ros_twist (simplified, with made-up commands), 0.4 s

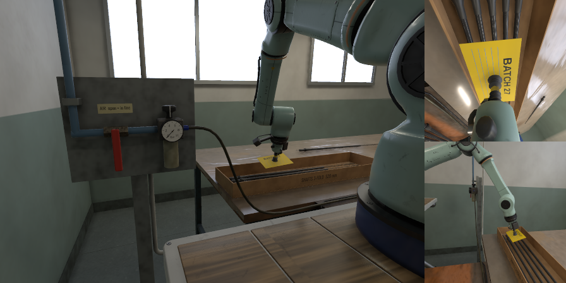R 895 -271 108, 32 -10 -94, 94 15 30, 0. Camera 138 249 381, 93 -30 -21, -31 -95 -1

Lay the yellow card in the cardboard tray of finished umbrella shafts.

twist: {linear: {x: 0.100, y: -0.010, z: -0.063}, angular: {x: 0.05, y: 0.16, z: 0.03}}
gripper: {position: 0.000}
